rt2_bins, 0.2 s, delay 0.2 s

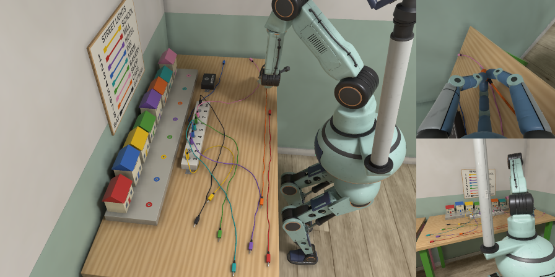R 256 -379 816, 1 -82 -57, 0 57 -82, 3, tips 0 -5 144, 11 3 146, -12 2 147. Base. Camera 329 1078 1790, 11 -71 -69, -99 -13 -2

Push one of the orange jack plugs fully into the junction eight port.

0 128 128 128 128 128 128 255 128 128 128 128 128 128 128 128 128 128 128 128
